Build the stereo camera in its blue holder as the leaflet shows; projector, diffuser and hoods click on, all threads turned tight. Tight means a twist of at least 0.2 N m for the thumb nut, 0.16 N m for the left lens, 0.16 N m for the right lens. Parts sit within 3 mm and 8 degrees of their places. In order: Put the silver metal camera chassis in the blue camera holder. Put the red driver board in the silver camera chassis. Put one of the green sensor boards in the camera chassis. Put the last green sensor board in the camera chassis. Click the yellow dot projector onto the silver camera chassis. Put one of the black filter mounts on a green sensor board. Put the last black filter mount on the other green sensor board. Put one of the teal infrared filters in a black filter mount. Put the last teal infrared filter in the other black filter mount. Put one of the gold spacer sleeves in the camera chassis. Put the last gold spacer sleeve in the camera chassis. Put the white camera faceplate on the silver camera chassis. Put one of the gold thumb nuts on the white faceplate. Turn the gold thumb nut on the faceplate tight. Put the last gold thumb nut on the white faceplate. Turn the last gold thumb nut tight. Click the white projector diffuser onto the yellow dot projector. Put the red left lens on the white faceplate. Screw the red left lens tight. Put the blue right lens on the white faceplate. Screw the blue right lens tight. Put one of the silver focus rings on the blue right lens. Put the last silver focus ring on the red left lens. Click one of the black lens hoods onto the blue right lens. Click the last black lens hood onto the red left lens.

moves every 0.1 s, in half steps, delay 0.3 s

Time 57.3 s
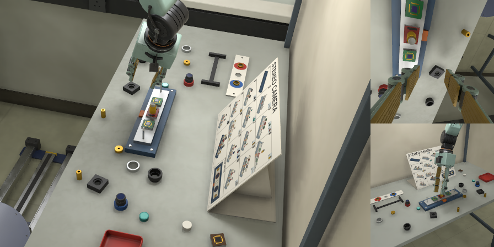C542 R480724556480590539404474511060e439546513

R475514556473518492500
R478524553476520492500
R478534547479522489500
R481542539482524489500
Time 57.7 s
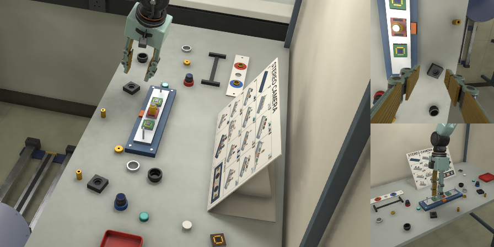C542 R475725568485597520406480527060e430542530

R485548531485526489500
R491550519488524490500
R495546513492522491500
R497534506495514494500
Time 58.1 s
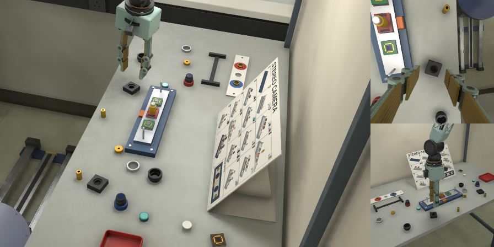C542 R470732578493600506411491544060e426544546

R499524501497508497500
R499510499
hold
hold
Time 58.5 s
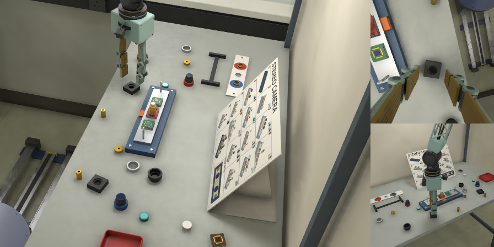C542 R469741581499600500418499557060e427550555

R500500500
R500502500
R500510500
R500518500
